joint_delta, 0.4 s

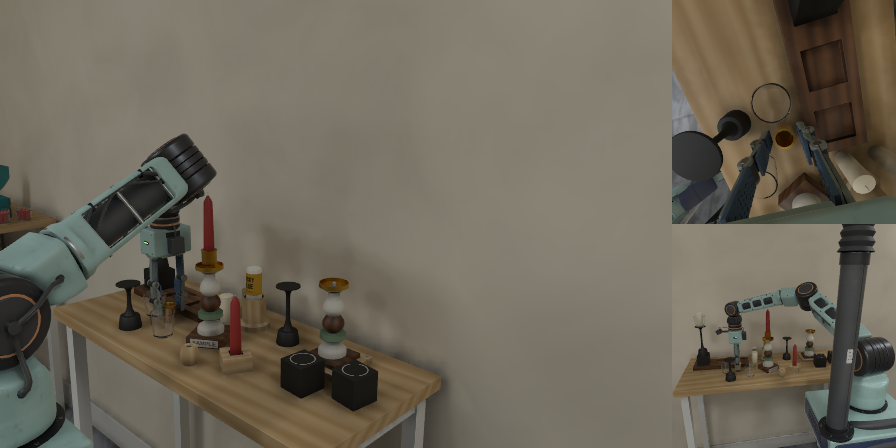R joints -11 66 61 68 -56 76 -22, 507 398 42, 0 -1 -100, 100 1 0, 43. Torso joints 246. Base. Camera -158 -708 517, 73 65 -22, 67 -74 3

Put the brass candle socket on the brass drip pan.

R501500500502500499501460 B500500500
